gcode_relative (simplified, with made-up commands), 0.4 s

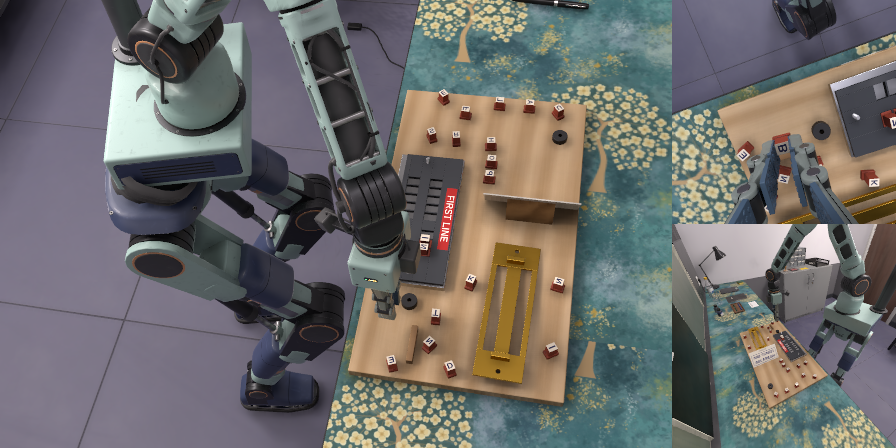R 300 -346 108, 1 0 -100, 33 94 0, 13. Camera 319 -952 1270, -6 54 -84, 99 -5 -11

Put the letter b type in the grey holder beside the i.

G91 G1 X35.8 Y79.9 Z3.4 A-0.2 B0.5 C47.1 S9.4
